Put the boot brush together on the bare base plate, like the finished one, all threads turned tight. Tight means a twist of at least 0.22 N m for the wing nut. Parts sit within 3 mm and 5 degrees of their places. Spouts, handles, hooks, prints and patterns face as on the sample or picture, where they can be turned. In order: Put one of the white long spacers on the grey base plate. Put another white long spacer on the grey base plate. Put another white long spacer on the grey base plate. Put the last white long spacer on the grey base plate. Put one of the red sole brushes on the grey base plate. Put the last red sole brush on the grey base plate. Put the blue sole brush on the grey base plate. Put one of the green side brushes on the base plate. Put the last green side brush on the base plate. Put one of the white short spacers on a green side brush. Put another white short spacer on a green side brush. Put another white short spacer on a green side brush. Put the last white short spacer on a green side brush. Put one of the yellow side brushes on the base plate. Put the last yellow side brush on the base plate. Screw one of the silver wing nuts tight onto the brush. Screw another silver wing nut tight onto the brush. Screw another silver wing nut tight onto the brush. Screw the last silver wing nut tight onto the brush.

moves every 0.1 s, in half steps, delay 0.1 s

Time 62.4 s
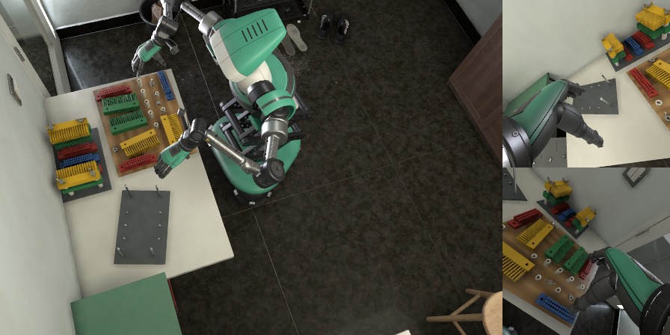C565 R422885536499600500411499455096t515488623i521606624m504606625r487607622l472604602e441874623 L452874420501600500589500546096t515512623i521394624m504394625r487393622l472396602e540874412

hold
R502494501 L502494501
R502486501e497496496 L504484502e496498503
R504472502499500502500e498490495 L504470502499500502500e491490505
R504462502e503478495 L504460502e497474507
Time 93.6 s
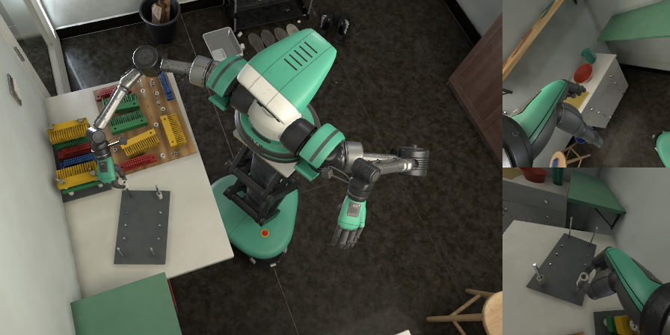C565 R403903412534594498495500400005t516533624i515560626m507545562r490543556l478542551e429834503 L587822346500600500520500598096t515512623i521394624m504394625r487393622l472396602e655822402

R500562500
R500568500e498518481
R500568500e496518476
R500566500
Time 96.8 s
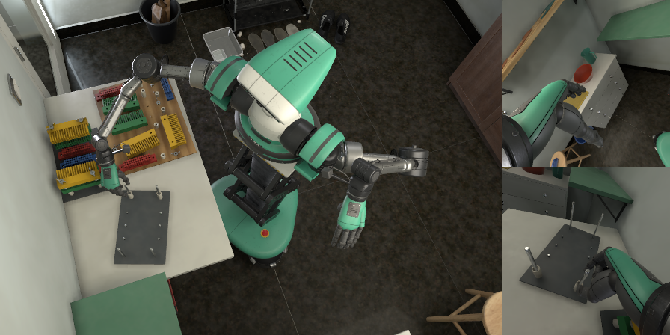C565 R403911412534594498494499400017t516524624i515570626m506544574r490541566l479539559e429836501 L587822346500600500520500598096t515512623i521394624m504394625r487393622l472396602e655822402

R501416527500502500500
R501438549500506500500
R501462573500510500500
R501490596501510498500
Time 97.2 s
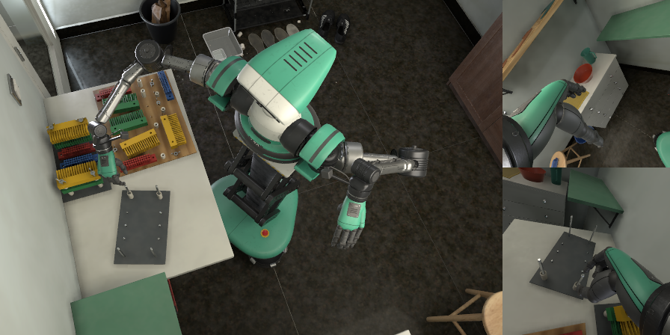C565 R403898421533594496490499400017t516524624i515570626m506544574r490541566l479539560e433832513 L587822346500600500520500598096t515512623i521394624m504394625r487393622l472396602e655822402

R501506606501512498500
R503518612501512498500
R503522612500514500500
R503520612500512500500
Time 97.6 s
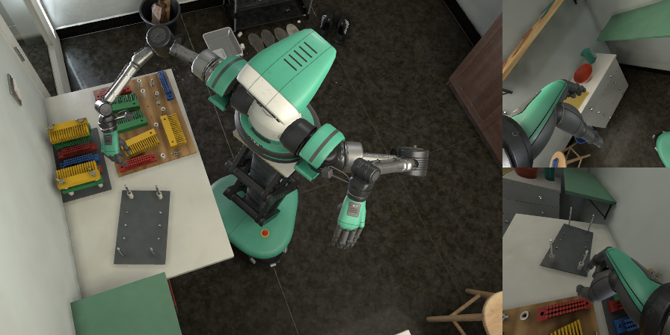C565 R404901444533594493481499402017t516524624i515570626m506544574r490541566l479539560e443831529 L587822346500600500520500598096t515512623i521394624m504394625r487393622l472396602e655822402

R503520612501512498500
R503520612501512498500e552498553
R503522612500514500500
R502520609500514500500
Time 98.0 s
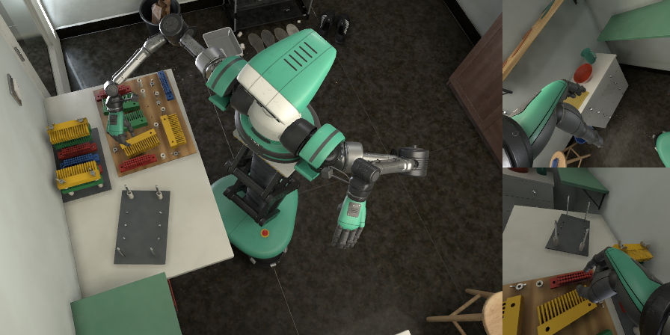C565 R405905466533594489472499404017t516524624i515570626m506544574r490541566l479539560e455830541 L587822346500600500520500598096t515512623i521394624m504394625r487393622l472396602e655822402

R503520612500514500500
R503520612501512498500
R503520612501512498500
R501520611500512500500
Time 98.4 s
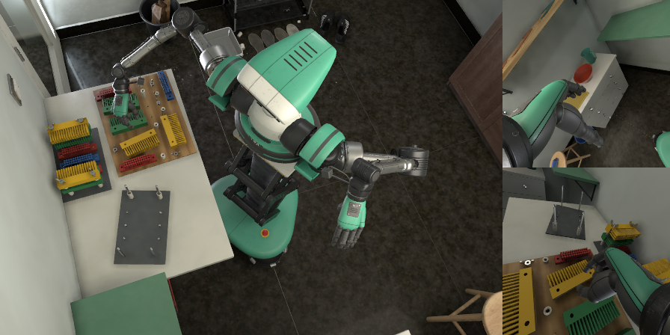C565 R405909489532594486463499407017t516524624i515570626m506544574r490541566l479539560e465829547 L587822346500600500520500598096t515512623i521394624m504394625r487393622l472396602e655822402

R501520611500514500500
R503520612502514501500
R503522612503514499500
R503520612500512500500
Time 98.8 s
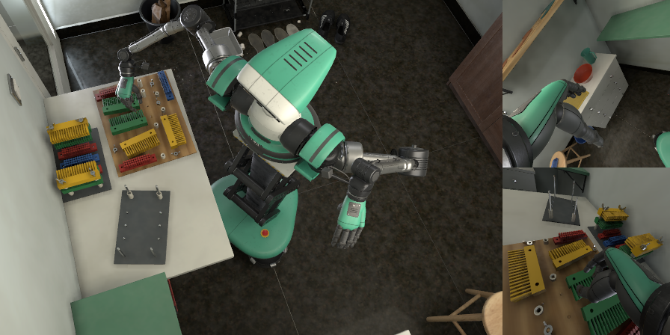C565 R406914512530594483454499411017t516524624i515570626m506544574r490541566l479539560e472830550 L587822346500600500520500598096t515512623i521394624m504394625r487393622l472396602e655822402

R502520609500512500500e517524506
R501518600500512500500e517534506
R501518582502510501500e512536499
R501520558502506501500e510538498
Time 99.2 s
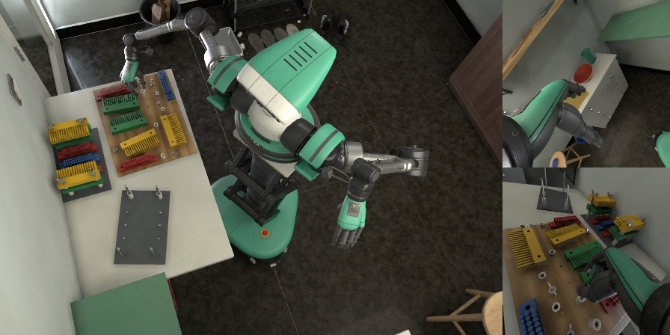C565 R406918532528594480447498415017t516524624i515570626m506544574r490541566l479539560e475836551 L587822346500600500520500598096t515512623i521394624m504394625r487393622l472396602e655823402

R501526531503504499500e500532496
R499524511
R500514504
R500502500500500500500
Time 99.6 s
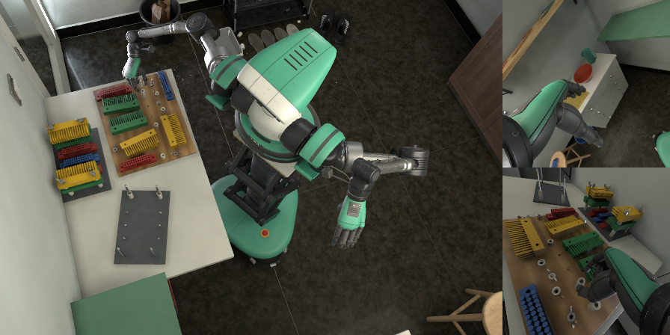C565 R407922536529594480445499416017t516524624i515570626m506544574r490541566l479539560e475841550 L587822346500600500520500598096t515512623i521394624m504394625r487393622l472396602e655822402

hold
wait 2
R498510499
R496522498500498500500e494520493
R496528498e495532491
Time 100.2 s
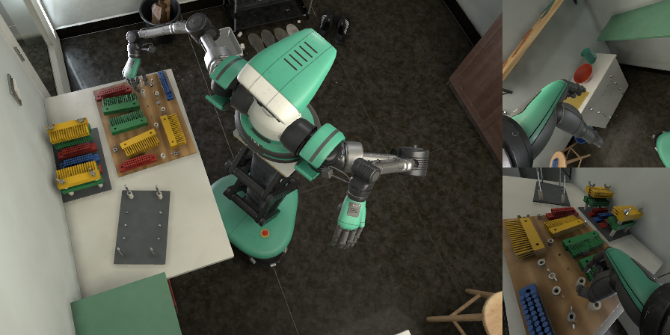C565 R407924536529594480445499416017t516524624i515570626m506544574r490541566l479539560e474843550 L587822346500600500520500598096t515512623i521394624m504394625r487393622l472396602e655822402

R498528499
R500524500
R500520500e499518493
R500510500
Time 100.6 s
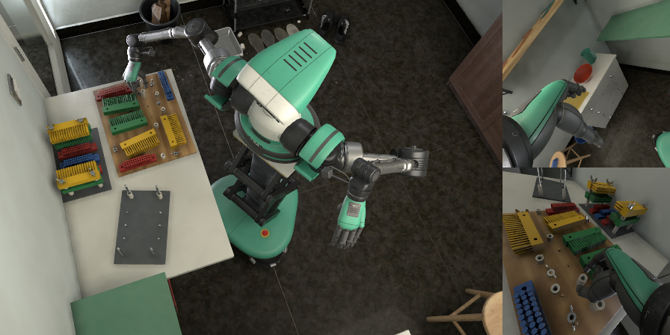C565 R406929536529594480446499416017t516524624i515570626m506544574r490541566l479539560e473848548 L587822346500600500520500598096t515512623i521394624m504394625r487393622l472396602e655822402

hold
hold
Rt500503500i500496500
Rt500505500i500494500
Rt499505500i500494500
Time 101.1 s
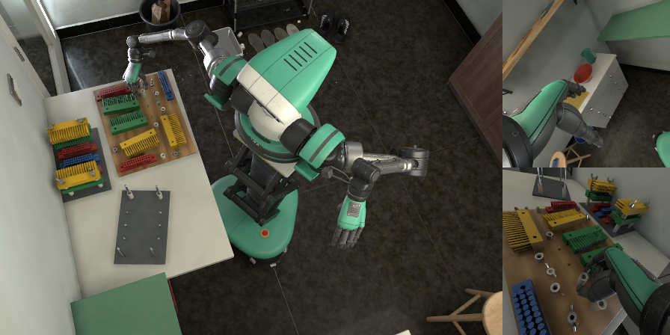C565 R406930536529594480446499416013t516527624i515567626m506544574r490541566l479539560e473848548 L587822346500600500520500598096t515512623i521394624m504394625r487393622l472396602e655822402

Rt499505500i500494500
Rt499504500i500494500
Rt500504500i500494500
Rt500502499i500497499
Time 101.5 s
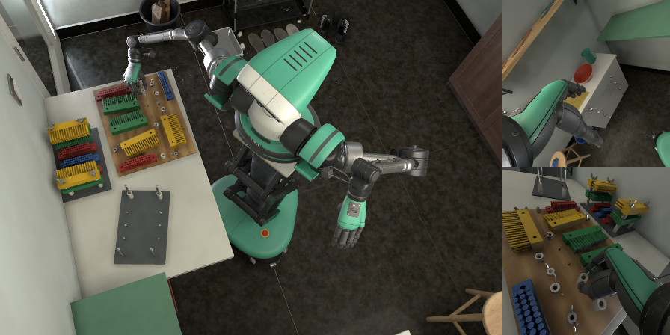C565 R406930536529594480446499416007t515531625i515561626m506544574r490541566l479539560e473848548 L587822346500600500520500598096t515512623i521394624m504394625r487393622l472396602e655822402

Rt501506498i501493497m500500499r500500498l500500499
Rt501511497i502489496m500500497r500500497l501500497
Rt502512496i502489496
R500496500m500500497r500500497l501501497
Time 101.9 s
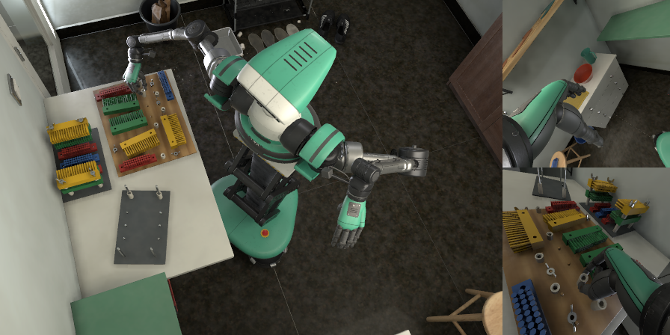C565 R406930536529594480446499416005t515532624i516560625m506544572r490541564l479539557e473848548 L587822346500600500520500598096t515512623i521394624m504394625r487393622l472396602e655822402

R500482500t502512497m500500497r500500497l501501497
R501462498m500500497r500500497
R500442487m500500497r500500497l500500498
R501432470500502500500
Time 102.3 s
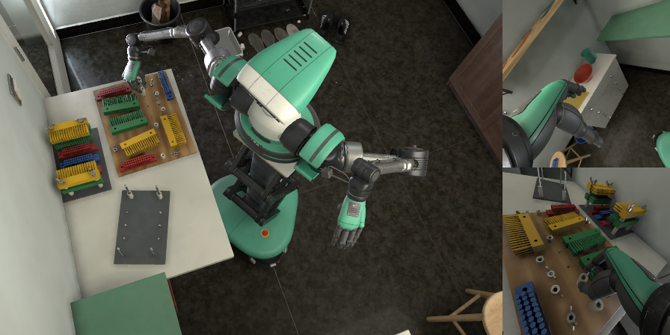C565 R406923535529594480446499416005t515532624i516560625m506544568r490540560l479540554e476845550 L587822346500600500520500598096t515512623i521394624m504394625r487393622l472396602e655822402

R501440441500506500500m500500497r500501497l500500498
R502456417500508500500
R499468400500508500500m500500497r500501498l500501498
R497474393498508499500
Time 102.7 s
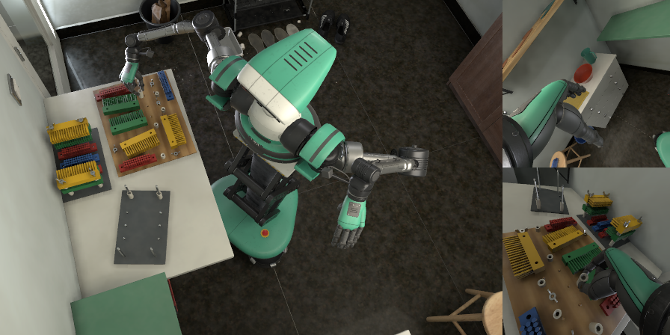C565 R406913520527594480442499418005t515532624i516560625m507544565r490541558l479540552e481839553 L587822346500600500520500598096t515512623i521394624m504394625r487393622l472396602e655822402

R499478389498508499500m500501498r499501498l500501499
R500478387500510500500
R499478389500510500500
R499478389500510500500
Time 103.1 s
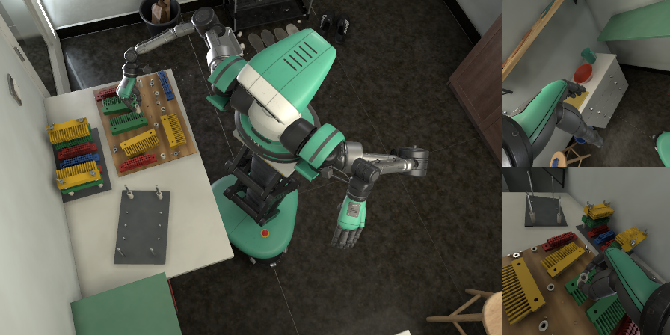C565 R406908497527594478437500422005t515532624i516560625m507545563r490542556l478541551e479835553 L587822346500600500520500598096t515512623i521394624m504394625r487393622l472396602e655822402

R499478389497508501500
R501476390497508501500
R501476390500510500500
R499478389500510500500
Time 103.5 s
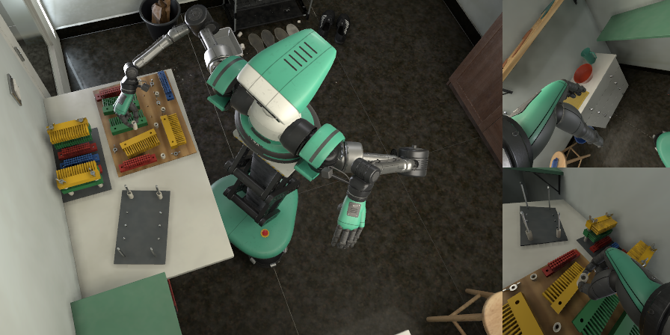C565 R405904475525594477432500426005t515532624i516560625m507545563r490542556l478541551e471830550 L587822346500600500520500598096t515512623i521394624m504394625r487393622l472396602e655822402

R500478387500510500500
R499478389500510500500
R499478389500510500500
R499478389497510501500
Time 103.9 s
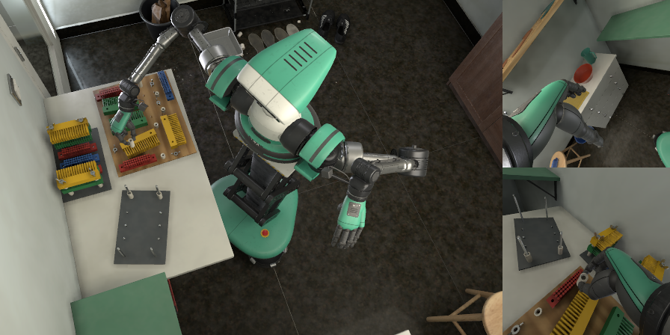C565 R405899452524594476428500431005t515532624i516560625m507545563r490542556l478541551e459826543 L587822346500600500520500598096t515512623i521394624m504394625r487393622l472396602e655822402

R501476390497510501500
R501476390500510500500
R499476389500510500500
R497476388500510500500
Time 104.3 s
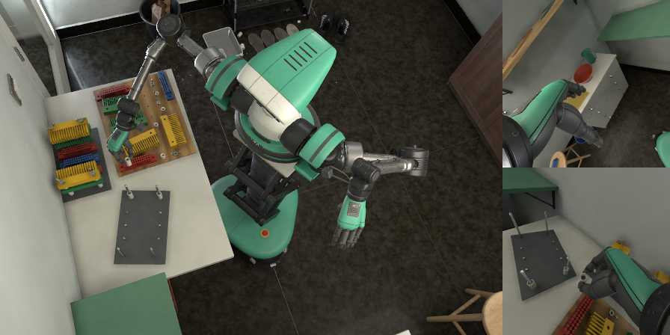C565 R405895429522594474423500436005t515532624i516560625m507545563r490542556l478541551e446829532 L587822346500600500520500598096t515512623i521394624m504394625r487393622l472396602e655822402

R499476389500510500500
R501478390500510500500
R501478390499510502500e451512413
R499476389499510502500e455506404
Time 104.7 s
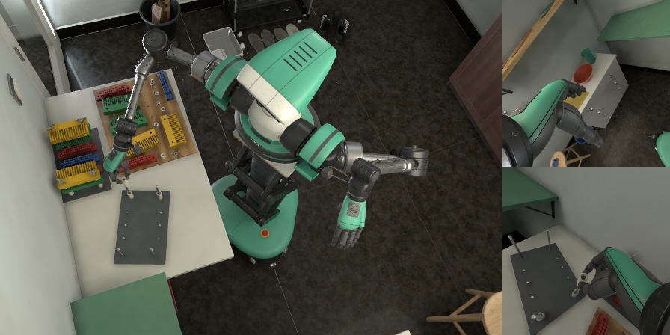C565 R404890406520594473419500441005t515532624i516560625m507545563r490542556l478541551e434832516 L587822346500600500520500598096t515512623i521394624m504394625r487393622l472396602e655822402

R499476389499510502500e462502402
R501478390500510500500
R501478390500508500500
R499476389499508502500
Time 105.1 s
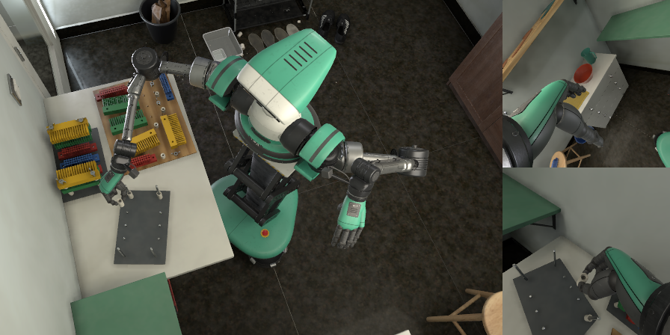C565 R404885383518594472416500446005t515532624i516560625m507545563r490542556l478541551e427833495 L587822346500600500520500598096t515512623i521394624m504394625r487393622l472396602e655822402

R501478390499510502500
R500480392499510502500
R499492398500508500500e509496396
R501510410500508500500
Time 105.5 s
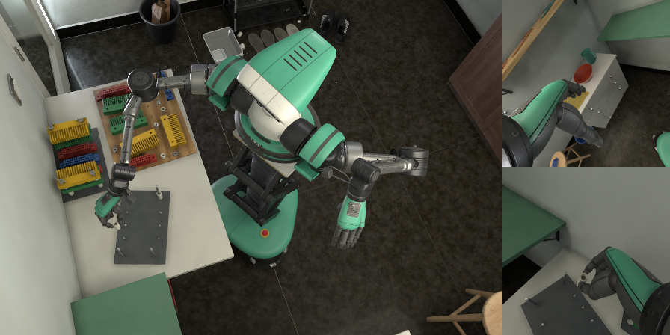C565 R403882361517594471413500451005t515532624i516560625m507545563r490542556l478541551e427833472 L587822346500600500520500598096t515512623i521394624m504394625r487393622l472396602e655822402

R501538432499506502500
R500560458499504502500
R498562481
R498550495
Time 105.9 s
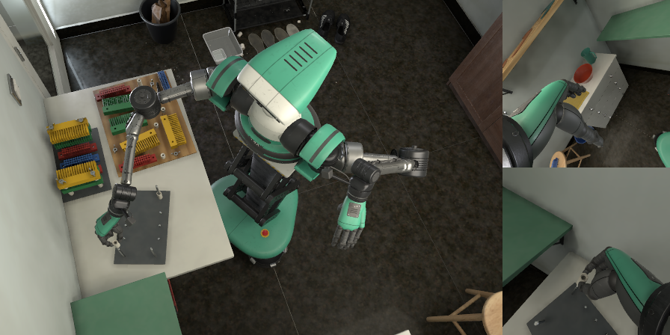C565 R403891350515594470411500454005t515532624i516560625m507545563r490542556l478541551e430837460 L587822346500600500520500598096t515512623i521394624m504394625r487393622l472396602e655822402

R497528501
hold
Rt503512497r500501500l500501500
hold
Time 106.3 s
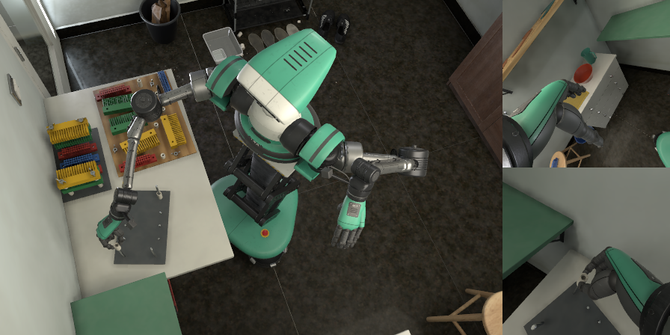C565 R403895350515594470411500454005t515532624i516560625m507545563r490542556l478541551e430839460 L587822346500600500520500598096t515512623i521394624m504394625r487393622l472396602e655822402

hold
R497504501500502500500
R495510502
R495514502
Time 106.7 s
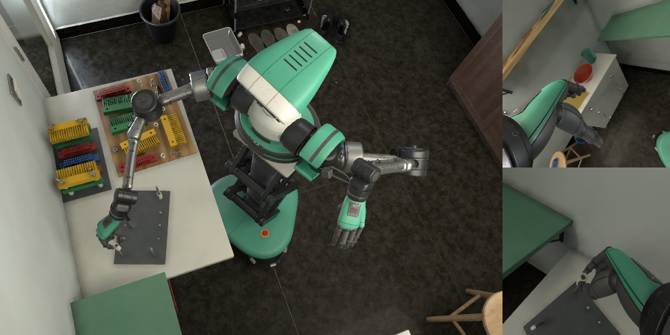C565 R403896350515594470411500455005t516532624i516560625m507545563r490543556l478542551e430839460 L587822346500600500520500598096t515512623i521394624m504394625r487393622l472396602e655822402

R497514501
R500516500
R502518501
R500530500e504510497
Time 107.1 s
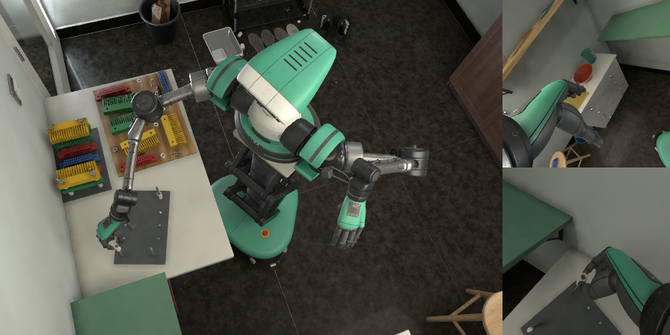C565 R402899350515594470411500455005t516532624i516560625m507545563r490543556l478542551e431841459 L587822346500600500520500598096t515512623i521394624m504394625r487393622l472396602e655822402

R500544500e505512494
R499558502e507520490
R500564500e511526492
R500566500e512530488
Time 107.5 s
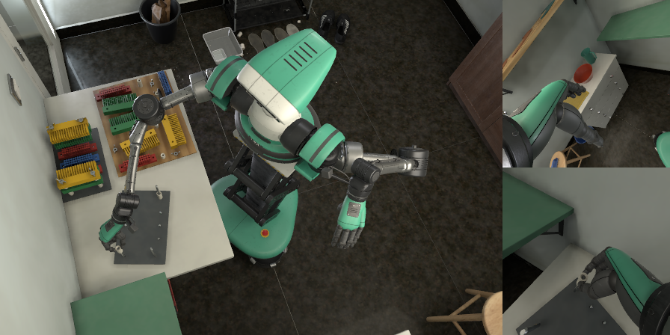C565 R402910350515594470411500455005t516532624i516560625m507545563r490543556l478542551e432845458 L587822346500600500520500598096t515512623i521394624m504394625r487393622l472396602e655822402

R500566500e513530486
R502564501e514528484
R500560500
R500546500
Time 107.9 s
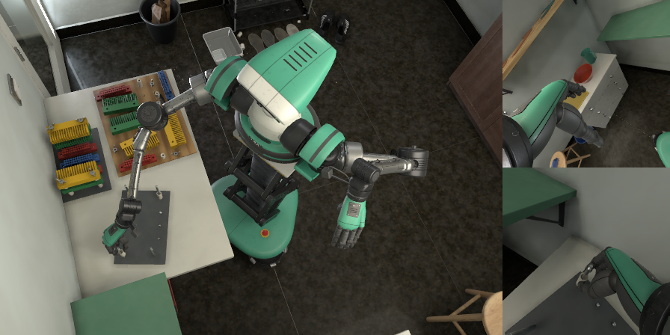C565 R402923350515594470411500455005t516533624i516560625m507545563r490543556l478542551e435851454 L587822346500600500520500598096t515512623i521394624m504394625r487393622l472396602e655822402

R500532500t501511497
R500522500
R500516500
R500510500
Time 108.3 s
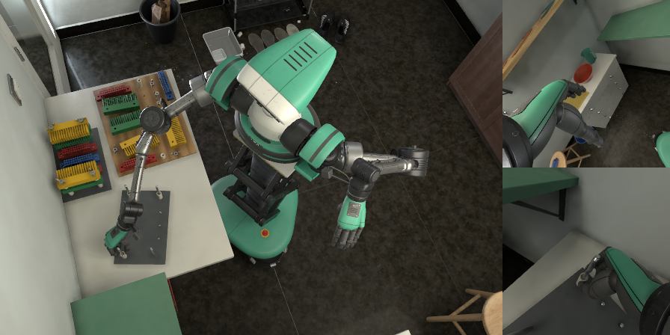C565 R402929350515594470411500455005t516533624i516560625m507545563r490543556l478542551e437854453 L587822346500600500520500598096t515512623i521394624m504394625r487393622l472396602e655822402

R500502500
hold
hold
Rt501508498i501492498
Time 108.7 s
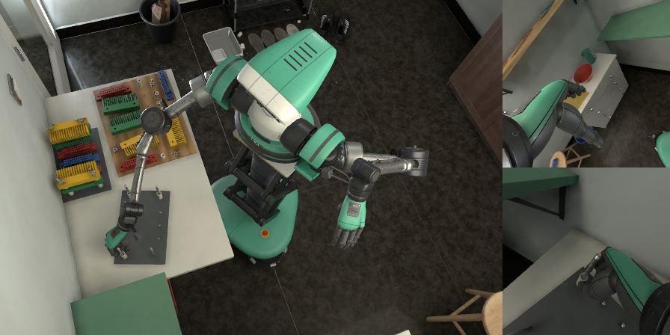C565 R402929350515594470411500455005t516533624i516560625m507545563r490543556l478542551e437854453 L587822346500600500520500598096t515512623i521394624m504394625r487393622l472396602e655822402

Rt500503499i500497499
Rt500499500i500501500
Rt500499500i500501500
Rt500498500i500502500
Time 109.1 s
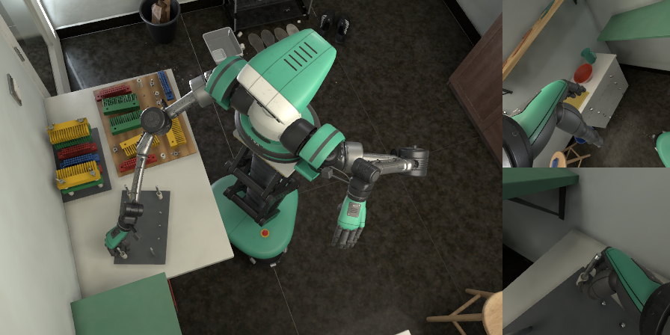C565 R402929350515594470411500455008t515531624i516562626m507545563r490543556l478542551e437854453 L587822346500600500520500598096t515512623i521394624m504394625r487393622l472396602e655822402

Rt500498500i500502500
Rt500494500i500505500m500500502r500499501l500499501
Rt500494500i500506500m500501504r500498504l500500503
Rm500500505r500499503l500499504
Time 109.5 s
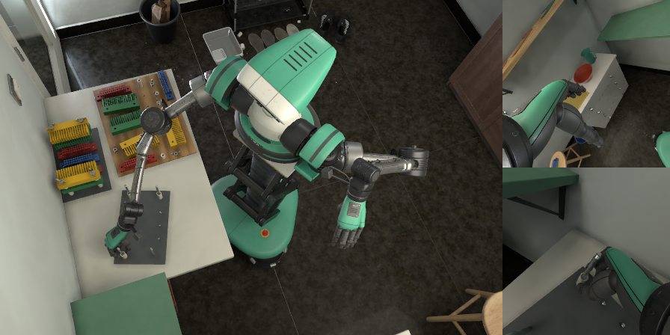C565 R402929350515594470411500455015t515526625i516567626m507545565r490542558l478541552e437854453 L587822346500600500520500598096t515512623i521394624m504394625r487393622l472396602e655822402

Rm500500506r500499506l501497504
R500496500m500499505r500499505l501498505
R500480500r500499505
R500460500r500500502
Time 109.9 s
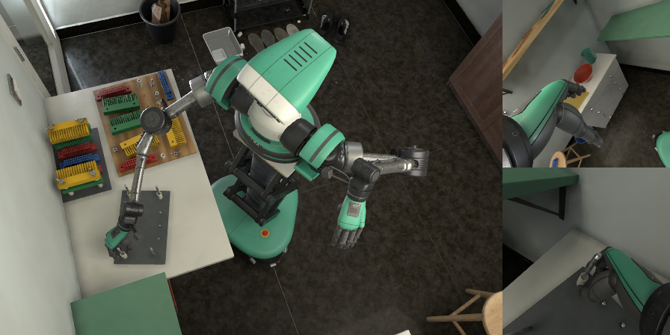C565 R402928350515594470411500455018t515524624i516569626m507545571r490540564l478539558e437853453 L587822346500600500520500598096t515512623i521394624m504394625r487393622l472396602e655822402

R499434502m500500502r500500502l501500501
R499418502e477458520
R500406500e478452518
R500406500m499499501e483456518
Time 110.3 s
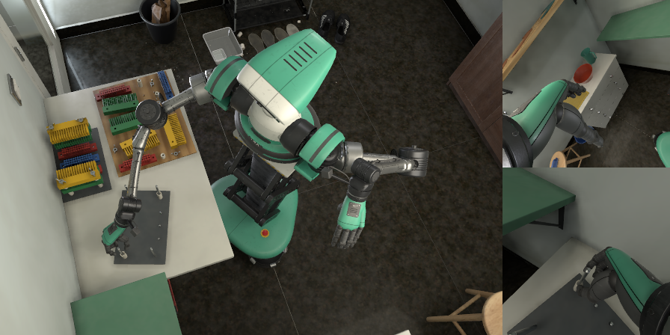C565 R402913350514594469411499455018t515524624i516569626m507545573r490540566l479539559e433846457 L587822346500600500520500598096t515512623i521394624m504394625r487393622l472396602e655823402

R501408503e486462520
R499420511500502500500m500499501e487466523
R495446529500506500500i499500500
R491474553500512500500
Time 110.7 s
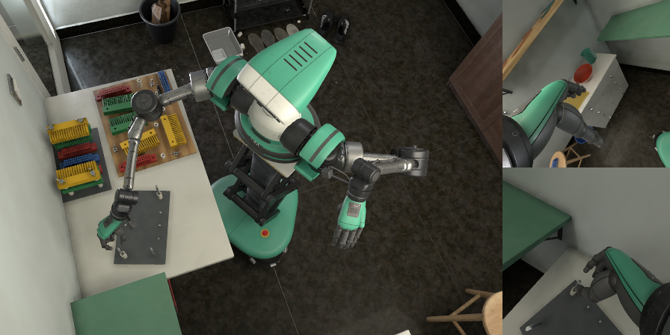C565 R402896353514594469410499457017t515524624i516569626m506543574r490540566l479539559e430839462 L587822346500600500520500598096t515512623i521394624m504394625r487393622l472396602e655822402

R487496580500518500500
R484506599501522498500
R481512610501524498500
R482514613500524500500e494492592
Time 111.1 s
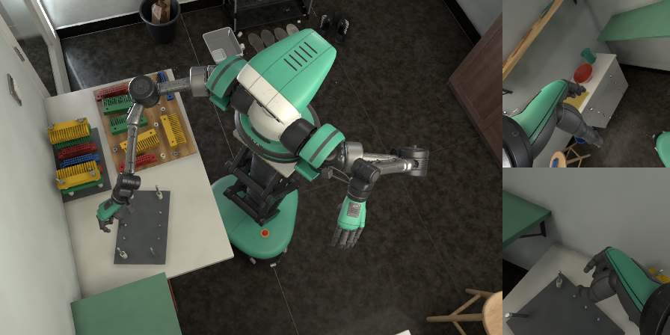C565 R399897372509594467404499471017t515524624i515570626m506543574r490540566l479539559e427838479 L587822346500600500520500598096t515512623i521394624m504394625r487393622l472396602e655822402

R481514615500526500500
R482514613501526498500
R482514613501526498500
R482514613501524498500
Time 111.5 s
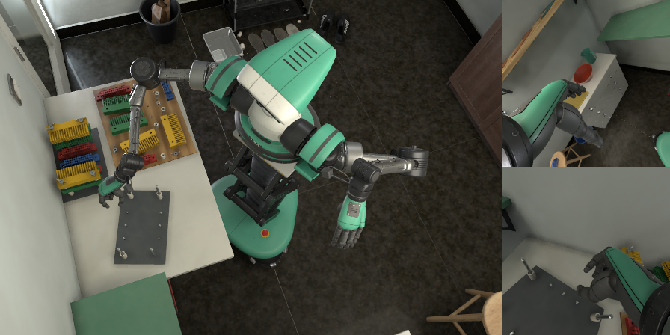C565 R395899395503594466401499489017t515524624i515570626m506543574r490540566l479539559e428837497 L587822346500600500520500598096t515512623i521394624m504394625r487393622l472396602e655822402

R481514615500524500500
R481514615500526500500
R482514613503526499500
R482512613503526499500
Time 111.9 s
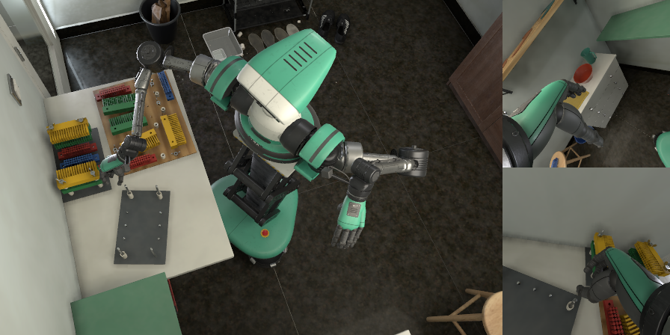C565 R392902419497594466400499507017t515524624i515570626m506543574r490540566l479539559e434835514 L587822346500600500520500598096t515512623i521394624m504394625r487393622l472396602e655822402

R483512611500524500500
R482514613500524500500
R482514613500526500500
R482512613500526500500
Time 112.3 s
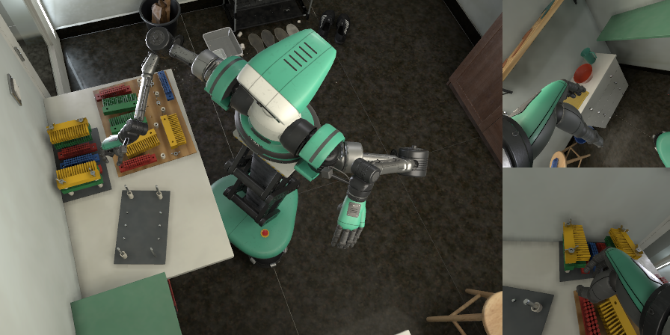C565 R388905442490594466403499525017t515524624i515570626m506543574r490540566l479539559e442831528 L587822346500600500520500598096t515512623i521394624m504394625r487393622l472396602e655822402

R485512612501526498500
R487514613501526498500e545482550
R491514613500526500500
R496512613500526500500
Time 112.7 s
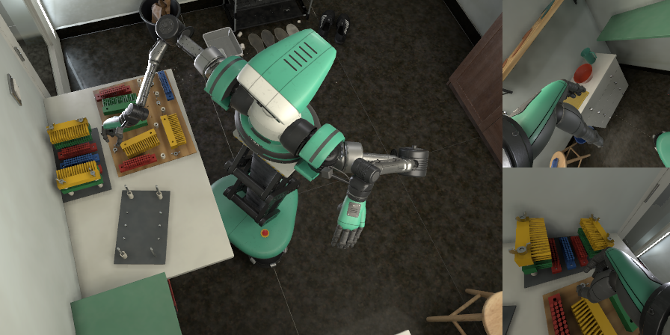C565 R385908465485594468409500542017t515524624i515570626m506543574r490540566l479539559e451827538 L587822346500600500520500598096t515512623i521394624m504394625r487393622l472396602e655822402

R501514615503526499500
R504512614502526501500
R509512613502526501500
R513512612500526500500e554482532
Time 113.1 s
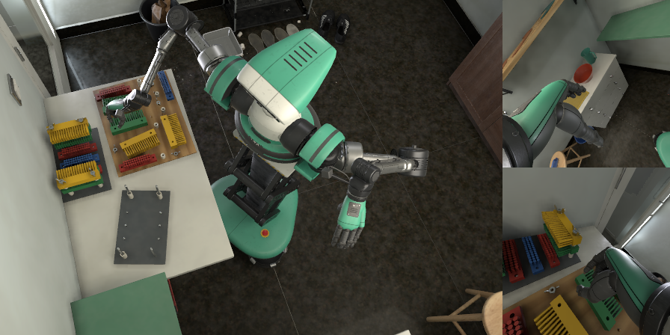C565 R386911489479594472419499558017t515524624i515570626m506543574r490540566l479539559e461822545 L587822346500600500520500598096t515512623i521394624m504394625r487393622l472396602e655822402

R518512612500526500500e552488527
R521512611500524500500
R526512609500524500500
R530512609500526500500
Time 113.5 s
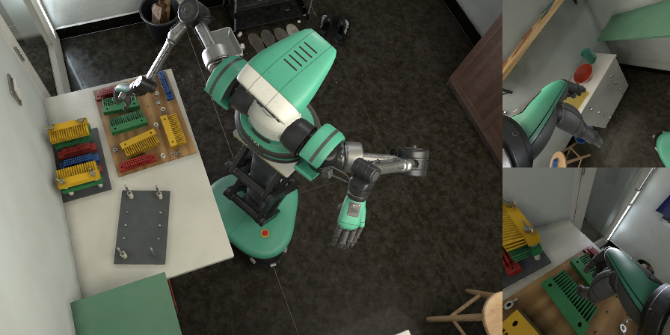C565 R390913512475594476430500572017t515524624i515570626m506543574r490540566l479539559e472819550 L587822346500600500520500598096t515512623i521394624m504394625r487393622l472396602e655822402

R532512610500526500500
R533512608501524498500
R533512608501524498500
R533512604502524501500
